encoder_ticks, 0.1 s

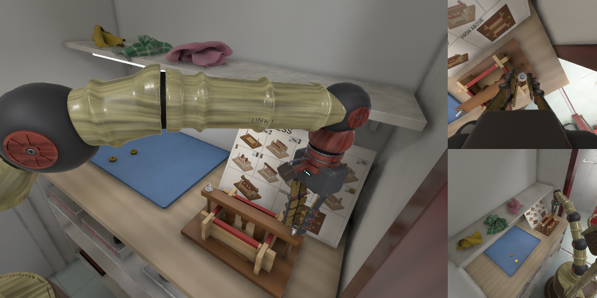R joints 33 34 10 49 0 87 -13, 639 -399 163, -1 0 -100, -35 -94 0, 21. Torso joints 17. Base. Camera 263 -484 554, 64 56 -52, 69 -72 6
2427,2432,2164,2608,2048,3039,1902,21,17,0,0,2048

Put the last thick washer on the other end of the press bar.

2425,2429,2166,2612,2049,3035,1904,0,17,0,0,2048
